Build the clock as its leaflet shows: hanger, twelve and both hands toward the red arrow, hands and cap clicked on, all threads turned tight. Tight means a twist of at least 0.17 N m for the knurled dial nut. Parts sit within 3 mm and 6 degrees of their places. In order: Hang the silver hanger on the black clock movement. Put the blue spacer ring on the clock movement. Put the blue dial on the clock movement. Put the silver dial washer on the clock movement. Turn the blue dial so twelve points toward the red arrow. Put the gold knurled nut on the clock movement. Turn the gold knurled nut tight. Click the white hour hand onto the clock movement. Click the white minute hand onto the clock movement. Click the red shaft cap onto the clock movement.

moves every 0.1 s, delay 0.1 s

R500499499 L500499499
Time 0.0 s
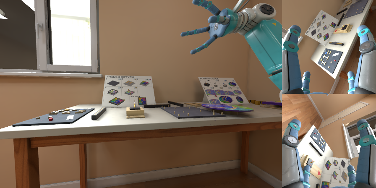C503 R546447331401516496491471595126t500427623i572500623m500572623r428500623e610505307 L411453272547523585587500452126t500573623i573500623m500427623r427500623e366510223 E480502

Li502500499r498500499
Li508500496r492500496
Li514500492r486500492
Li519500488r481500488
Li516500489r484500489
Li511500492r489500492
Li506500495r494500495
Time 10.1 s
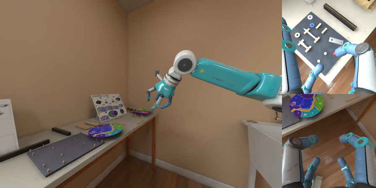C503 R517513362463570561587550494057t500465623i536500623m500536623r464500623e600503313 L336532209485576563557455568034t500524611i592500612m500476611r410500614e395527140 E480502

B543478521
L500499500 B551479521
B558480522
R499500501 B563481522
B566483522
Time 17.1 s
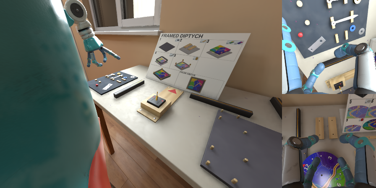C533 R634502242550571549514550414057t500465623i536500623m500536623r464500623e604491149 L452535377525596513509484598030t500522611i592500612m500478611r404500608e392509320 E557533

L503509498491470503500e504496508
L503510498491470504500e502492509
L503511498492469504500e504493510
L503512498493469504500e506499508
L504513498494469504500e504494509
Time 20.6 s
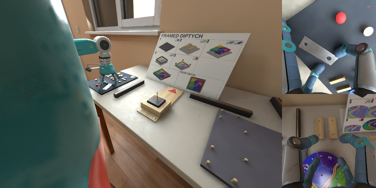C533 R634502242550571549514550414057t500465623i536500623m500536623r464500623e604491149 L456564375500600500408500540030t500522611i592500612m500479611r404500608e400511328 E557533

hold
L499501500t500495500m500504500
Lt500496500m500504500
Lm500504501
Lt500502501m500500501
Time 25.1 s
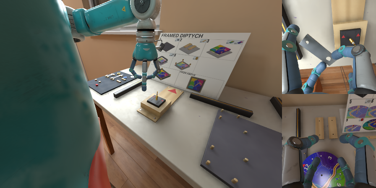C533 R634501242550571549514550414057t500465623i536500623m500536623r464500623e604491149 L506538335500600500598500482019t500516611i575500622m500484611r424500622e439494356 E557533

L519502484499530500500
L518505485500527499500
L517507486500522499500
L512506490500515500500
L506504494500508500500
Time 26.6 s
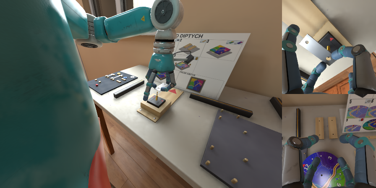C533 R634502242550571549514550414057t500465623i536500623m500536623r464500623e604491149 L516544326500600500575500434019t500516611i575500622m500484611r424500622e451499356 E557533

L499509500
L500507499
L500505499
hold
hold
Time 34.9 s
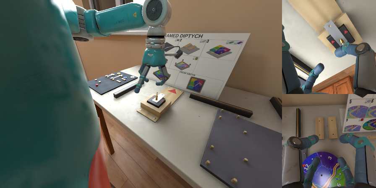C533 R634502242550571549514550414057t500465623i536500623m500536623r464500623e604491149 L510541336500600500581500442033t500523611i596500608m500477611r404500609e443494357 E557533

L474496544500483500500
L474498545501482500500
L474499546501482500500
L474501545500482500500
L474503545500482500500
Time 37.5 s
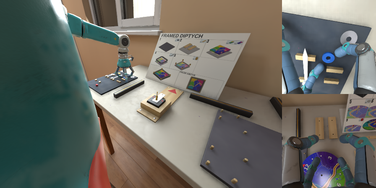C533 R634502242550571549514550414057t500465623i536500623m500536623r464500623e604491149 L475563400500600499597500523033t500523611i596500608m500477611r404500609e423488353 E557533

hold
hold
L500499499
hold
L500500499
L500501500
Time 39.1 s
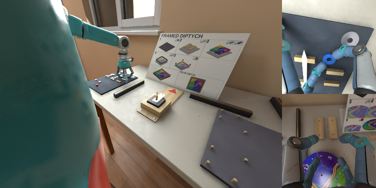C533 R634502242550571549514550414057t500465623i536500623m500536623r464500623e604491149 L475564400500600500597500523019t500517610i596500609m500485610r404500609e424489353 E557533

Lt500497499i495500504m500504498r505500504
Li495500504r504500503
Li495500504r505500503
L499500500500500500500
Li495500504r505500503
L500501499
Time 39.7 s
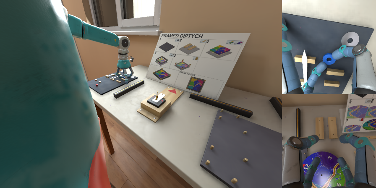C533 R634502242550571549514550414057t500465623i536500623m500536623r464500623e604491149 L474564401500600500597500523019t500517611i592500612m500485610r414500616e423489353 E557533

hold
L500498500i495500504
L500497499
L500493498
L501487497t500497498i498500502m500505498r501500501
L503477493t500496498i498500501r502500502
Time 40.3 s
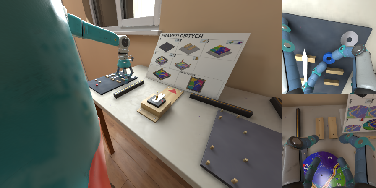C533 R634502242550571549514550414057t500465623i536500623m500536623r464500623e604491149 L475563400500600500597500523018t500516610i589500614m500485610r415500617e423488353 E557533

L507468486m500507497r504500503
L512465477t500495497i498500501m500508496r505500503
L517465469t500495497m500509495r503500502
L521469463t500494497i501500499r502500501
L524474459r502500501
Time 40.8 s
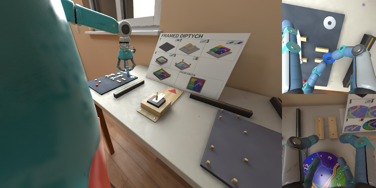C533 R634502242550571549514550414057t500465623i536500623m500536623r464500623e604491149 L480548390500600500597500523017t500516611i583500619m500486611r419500620e420477353 E557533

L525480455
L525485454
L526488453i503500498r502500501
L527491453
L527494453
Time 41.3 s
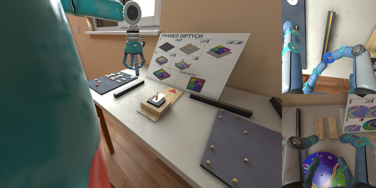C533 R634502242550571549514550414057t500465623i536500623m500536623r464500623e604491149 L494538366500600500597500523017t500516611i581500620m500485611r421500621e422475354 E557533

L527497452
L527499452
L526502452
L524505456
L522508461
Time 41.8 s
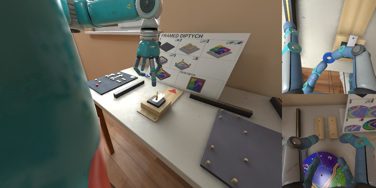C533 R634502242550571549514550414057t500465623i536500623m500536623r464500623e604491149 L508537339500600500597500523017t500516611i581500620m500485611r422500621e438488357 E557533

L516508471
L509507483500500500500
L503504492
hold
hold
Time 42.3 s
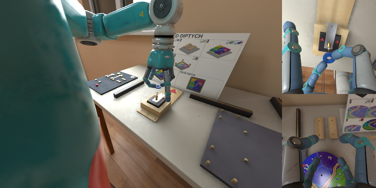C533 R634502242550571549514550414057t500465623i536500623m500536623r464500623e604491149 L516541326500600500597500523017t500516611i581500620m500485611r422500621e450497356 E557533

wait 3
L499499500
hold
L499499500
hold
hold
L499501500
L500503500
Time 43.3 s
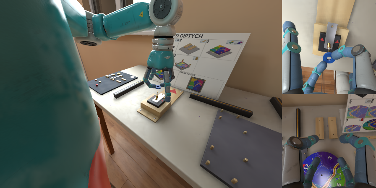C533 R634502242550571549514550414057t500465623i536500623m500536623r464500623e604491149 L516541326500600500597500523017t500516611i582500620m500485611r422500621e450497356 E557533

L500506500
L499508500
L499509500
L500508499
L500507499
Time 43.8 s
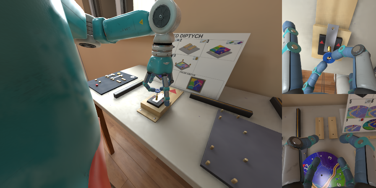C533 R634502242550571549514550414057t500465623i536500623m500536623r464500623e604491149 L516546326500600500597500523017t500516611i582500619m500485611r422500621e450499356 E557533

L500505500
hold
hold
L499499499
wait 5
L499500500
L499502500
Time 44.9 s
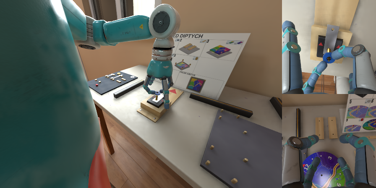C533 R634502242550571549514550414057t500465623i536500623m500536623r464500623e604491149 L516548326500600500597500523017t500516611i582500619m500485611r422500621e449500355 E557533

L499504499
L500504499
L500503500
L499503500
L499504499
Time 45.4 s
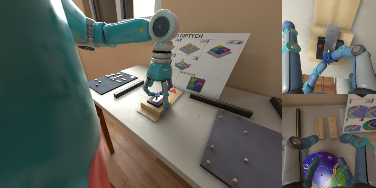C533 R634502242550571549514550414057t500465623i536500623m500536623r464500623e604491149 L516550326500600500597500523017t500516611i582500619m500485611r422500621e449501355 E557533

L499504499
L500503500
L500503500
L499504500
L499504500
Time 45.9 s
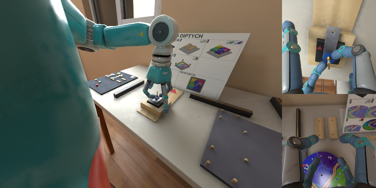C533 R634502242550571549514550414057t500465623i536500623m500536623r464500623e604491149 L516553326500600500597500523017t500516611i583500619m500485611r422500621e449503354 E557533

L499504499
L499503499
L500502500
hold
hold
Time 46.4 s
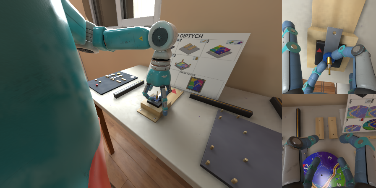C533 R634502242550571549514550414057t500465623i536500623m500536623r464500623e604491149 L516555326500600500597500523017t500516611i583500619m500485611r422500621e448504354 E557533

hold
Lt500497498i501500499m500505497
Lt500501500i501500500m500501500
Lt500502500m500498500
L499499499t500503500i501500499m500497500
Lt500504500m500495500
Lt500504500i504500497m500494500r495500497
Li509500494r489500493
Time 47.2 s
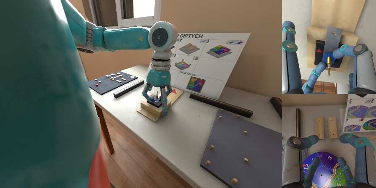C533 R634502242550571549514550414057t500465623i536500623m500536623r464500623e604491149 L516555326500600500597500523024t500519611i582500619m500482611r422500621e448504354 E557533

Lt500501500i511500492r486500491
Li509500493
Lr491500493
Lr494500495
Li502500498
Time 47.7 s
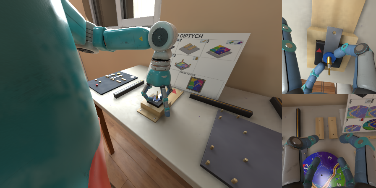C533 R634502242550571549514550414057t500465623i536500623m500536623r464500623e604491149 L516555326500600500597500523029t500521611i591500613m500479611r407500612e448504354 E557533

L500496500
L500490500
L499483500r499500499
L499476499i504500497
L499475500
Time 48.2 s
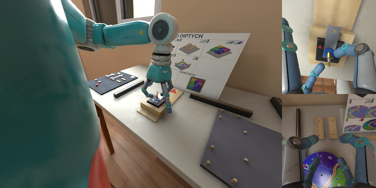C533 R634502242550571549514550414057t500465623i536500623m500536623r464500623e604491149 L516549326500600500597500523029t500521611i590500614m500479611r404500609e449501355 E557533

L500480500
L500488500i503500497
L500494499i503500497
Li503500497
Li502500498
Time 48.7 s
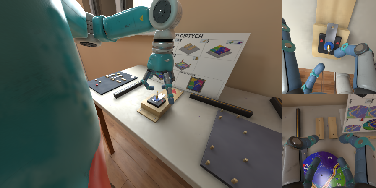C533 R634502242550571549514550414057t500465623i536500623m500536623r464500623e604491149 L516543326500600500597500523029t500521611i592500612m500479611r404500608e450498356 E557533

L499499500
Lt500502502i501500499m500498502r501500501
Lt500513509i497500502m500487509r506500505
Lt500530514i489500507m500469514r515500511
Lt500542511i484500509m500457511r520500513
Lt500537504i486500507m500461504r519500511
Lt500525498i492500503m500474498r512500506
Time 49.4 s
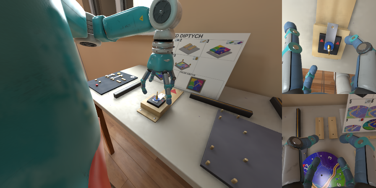C533 R634502242550571549514550414057t500465623i536500623m500536623r464500623e604491149 L516543326500600500597500523108t500561626i575500624m500439626r421500620e450498356 E557533

Li498500500
Li502500498
Li503500497
Li504500497 E492501
E470505
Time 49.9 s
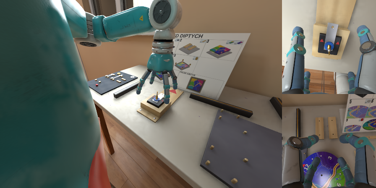C533 R634502242550571550514550414057t500465623i536500623m500536623r464500623e604491149 L516543326500600500597500523126t500573623i570500626m500427623r427500623e450498356 E557533

E437511
E404517
E380522
E370523
E375522
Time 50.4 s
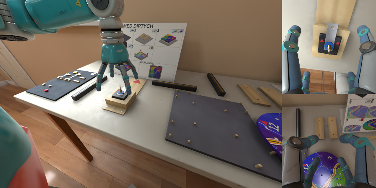C538 R616500298525571566549550428057t500465623i536500623m500536623r464500623e627489201 L474542325500600500579500562126t500573623i573500623m500427623r427500623e401496324 E532537

E396518
E430512
hold
hold
hold
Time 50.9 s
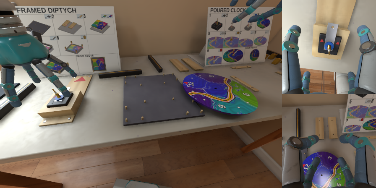C542 R574498342494571570575550457057t500465623i536500623m500536623r464500623e627487260 L434540305500600500544500590126t500573623i573500623m500427623r427500623e369495273 E506542

hold
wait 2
L501498499t500499500i499500500m500501500r502500500
R502500496 L507496501500503499500t500490500i491500500m500509500r510500500
R505501491500498500500 L514494503499507498500t500487500i488500500m500512500r513500500
R510503486499496500500 L526492505499513495500t500488500i489500500m500511500r512500500
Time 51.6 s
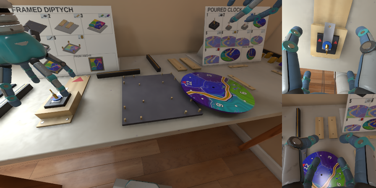C542 R574499342493571570576550457057t500465623i536500623m500536623r464500623e627488260 L436539305501600500546499589122t500567623i568500624m500432624r433500623e370495273 E506542

R513505481498494500500 L535490507500518493500t500492500i490500500m500511500r511500500e522510519
R514508478498491500500 L540491509500522491500t500494500i489500500m500511500r512500500
R515510478498489499500 L541493510501525490500i489500500m500511500r512500500
R515511479498487499500 L541495509502526490500t500495500i489500500m500511500r512500500
R514512480498485500500 L541496508503526489500t500494500i489500500m500511500r512500500
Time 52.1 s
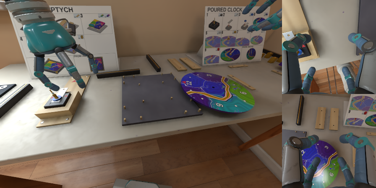C542 R581504331483573566582547468057t500465623i536500623m500536623r464500623e636487248 L456535309515599497576490564093t500555623i551500624m500449623r450500623e382499283 E506542

R514512481498484500500 L540497508503525489500t500492500i489500500m500512500r512500500
R513512482498484500500 L539498509504525489500t500492500i489500500m500512500r511500500
R512513483498484500500 L539498509506525489500t500491500i494500500m500505500r505500500
R511514484499484500500 L539498508507525488500t500492500i494500500m500505500r504500500
R511515484500484501500 L539499508507524488500t500489500i496500500m500504500
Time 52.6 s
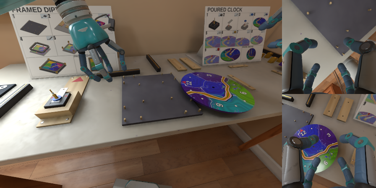C542 R587511321465576555589546493057t500465623i536500623m500536623r464500623e642484232 L479535314532594492593470520068t500543623i538500624m500463624r464500623e395502291 E506542

R511515485500483501500 L538499508508524488500t500497499i492500498m500508498r508500498
R510516486501483501500 L538499509509524488500t500497500i498500500m500502500r501500500
R509518486501484501500 L539500509509523487500t500498499i497500499m500503499r503500499
R509520486501484502500 L539501508510522487500t500493499i493500499m500506499r506500499
R509521487502484502500 L539501508512522487500t500499500i499500500m500501500r500500501
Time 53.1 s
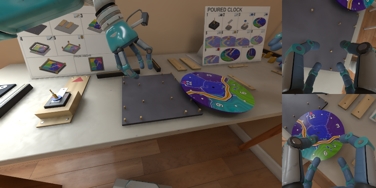C542 R593521313448575542586548520057t500465623i536500623m500536623r464500623e644486223 L501535319549586488582450473055t500536623i532500623m500468623r468500623e409504295 E506542

R508522488502486502500 L540502509513522487500t500499501i502500501m500497501r497500501
R508524488502488502500 L541503509513521487500i505500501
R507525489502490502500 L541505509513520487500
R505524491501492501500 L541506508514519487500m500499500
R503521493500495500500 L537508507513516489500
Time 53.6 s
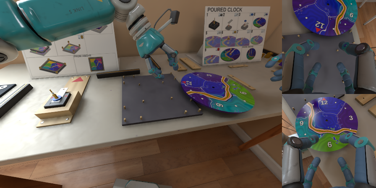C542 R597535307437571531576550541057t500465623i536500623m500536623r464500623e642494219 L524537324563576484550445433054t500534624i533500623m500466623r467500623e426506297 E506542

R502517495500497500500 L531510507510512491500
R501511497 L520508504506507495500
R501505499 L510505501503503498500
L503502500
hold
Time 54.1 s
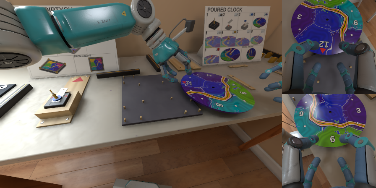C542 R598542306436571529575550544057t500465623i536500623m500536623r464500623e641499219 L536542326568571483532450420054t500534624i534500623m500467623r467500623e439507296 E506542

hold
R498503501 L501503499
R496508502 L503509500
R494514504 L505515500
R493518505 L507519500
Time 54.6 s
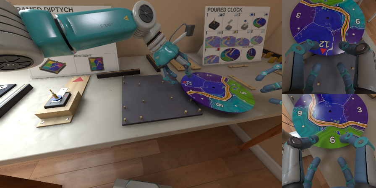C542 R596545307436571529575550544057t500465623i536500623m500536623r464500623e640500219 L537545327568571483532450420054t500534624i534500623m500467623r467500623e440508295 E506542

R491517505 L509519499
R490514505 L510515498
R489508505 L511509496
R488503504 L512503496
R490500503 L510499497
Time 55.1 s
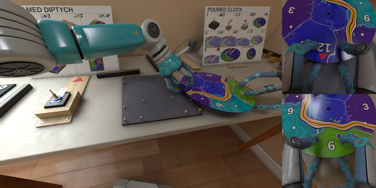C542 R591552310436571529575550544057t500465623i536500623m500536623r464500623e637506223 L543553326568571483532450420054t500534624i534500623m500467623r467500623e447509293 E506542

R493499502 L507499498
L504499499
hold
L500498499m500499500
Rt500505500i496500500m500496500r504500500 L500498499500501499500t500495500i495500500m500504500r504500500
Ri495500500m500495500r505500500 Lt500494500m500505500r505500500
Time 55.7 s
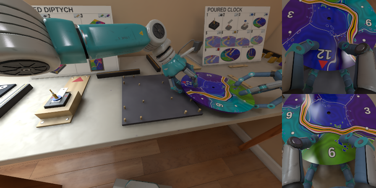C542 R589553311436571529575550544057t500465623i536500623m500536623r464500623e636507225 L545553325568571483532450419054t500534624i534500623m500467623r467500623e450509292 E506542

Rt500506500 L500499499500500500500t500494500i494500500r505500500
Rt500506500i495500500m500495500r505500500 Lt500494500i494500500m500505500r505500500
Rt500505500i496500500m500496500r504500500 Lt500494500i494500500m500505500r505500500
Rt500506500i496500500m500496500r504500500 Lt500494500i494500500m500505500r505500500
Rt500506500i496500500m500496500r504500500 Lt500494500i494500500m500505500r505500500
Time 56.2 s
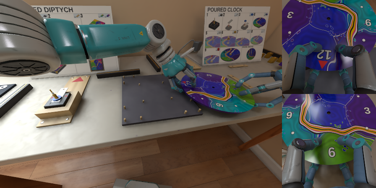C542 R589553311436571529575550544043t500473623i529500623m500529623r471500623e636507225 L545553325569571483531450419039t500525624i526500623m500473623r473500623e450509292 E506542

Rt500505500i496500500m500496500r504500500 Lt500494500i494500500m500505500r505500500
Rt500505500i496500500m500496500r504500500 Lt500494500i494500500m500505500r505500500
Rt500505500i496500500m500496500r504500500 Lt500494500i494500500m500505500r506500500
Rt500505500i496500500m500496500r504500500 Lt500494500i493500499m500501500r501500500
Rt500505500i496500500m500496500r505500500 Lt500499499i492500498
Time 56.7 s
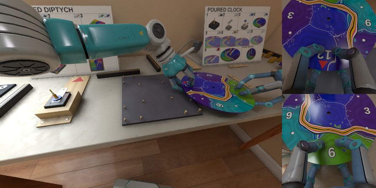C542 R589553311436571529575550544030t500481623i524500623m500524623r476500623e636507225 L546553325569571483531450419025t500517624i521500624m500479624r478500624e450509292 E506542

Rt500502500i496500500m500495500r499500500 Li491500499
R499499500t500500499i495500500m500501500r499500500 Lr501500499
Ri495500500m500501500 Li491500499
Ri495500500 Li490500498m500501499
Ri495500500 Lt500499500i493500497m500504499r504500499
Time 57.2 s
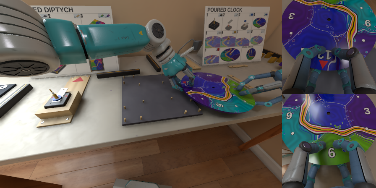C542 R589552311435571529575550544027t500483623i519500623m500523624r476500623e636507225 L546553326569570483531450419025t500516623i518500626m500478624r476500624e450509292 E506542

Ri495500500 Lt500495498i487500493m500510496r511500496
R500500499500499500500i494500500 Lt500491496i481500490m500517493r517500493
Ri493500499 Lt500490495i477500488m500519491r520500491
Rt500502499i493500497m500494498r506500498
Rt500507497i487500493m500487495r512500495 Lr517500492
Rt500511495i482500489m500481492r518500492
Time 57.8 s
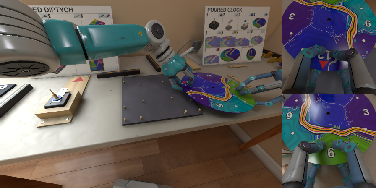C542 R589552311435570529574550545028t500483623i517500625m500524624r475500624e636507225 L546553325570570483530450419019t500512621i518500625m500480623r479500623e450509292 E506542

Ri481500490m500482492r517500493 Lr517500493
Rt500505497
Rt500505497r515500494
hold
hold
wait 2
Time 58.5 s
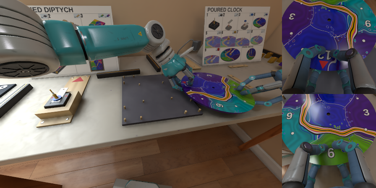C542 R589552311434569529574551545019t500489620i517500624m500521622r479500622e636507224 L546553325570569483530449419019t500512621i518500625m500480623r479500623e450509292 E506542

E508500
E532498
E565495
E594492
E609491
E604491
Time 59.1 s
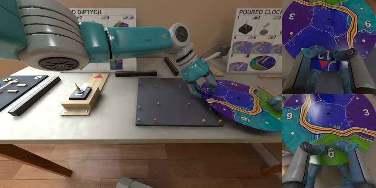C541 R605553289442569543582551527019t500489620i517500624m500521622r479500622e631508194 L566553313564569468511449415019t500512621i518500625m500480623r479500623e465510301 E519541

E580493
hold
hold
hold
hold
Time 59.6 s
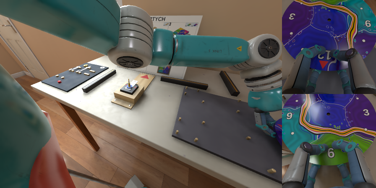C539 R619553243464569562586551494019t500489620i517500624m500521622r479500622e607508146 L592554280547569445478449417019t500512621i518500625m500480623r479500623e495510309 E542539

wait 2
Li476500487m501517492r516500493
R499499499 Lm501517492
R500497499 L499498499m501517492
R500494500 L499494500m501517492e501499499
R499489500 L499490500i478500488m501517492
R498483501 L498485500i479500489m501517492
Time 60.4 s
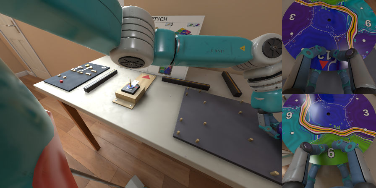C539 R619553243464569562586551493019t500489620i516500623m500521623r479500622e607508145 L593553280546569445477449417019t500512621i517500624m500480623r479500623e495511309 E542539

R495478503 L494478502502499501500
R491473506499499499500 L489473505
R484470510499497499500 L481471508502498502500
R478470515498497498500 L474472511502497502500
R473475518497496498500 L468476514502496501500
